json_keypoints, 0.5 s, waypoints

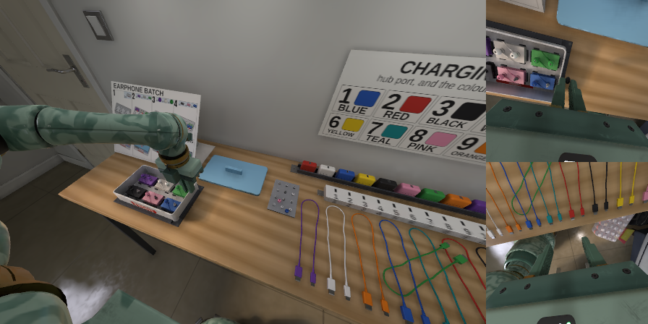R 304 -439 931, 1 0 -100, 0 -100 0, 56. L 423 287 847, 1 -1 -100, 0 -100 1, 9. Base. Camera 196 28 1255, 67 24 -70, 34 -94 0
{"right": {"points": [302.9, -439.0, 1051.0, 304.4, -401.2, 931.0, 304.4, -477.0, 931.1]}, "left": {"points": [422.0, 287.7, 967.5, 423.0, 272.5, 847.6, 423.1, 301.3, 847.4]}, "base": [0.0, 0.0, 0.000]}

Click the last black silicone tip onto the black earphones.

{"right": {"points": [303.0, -439.1, 1051.0, 304.4, -401.4, 930.9, 304.5, -477.2, 931.0]}, "left": {"points": [385.5, 436.6, 967.3, 386.1, 423.5, 847.3, 386.2, 450.0, 847.3]}}
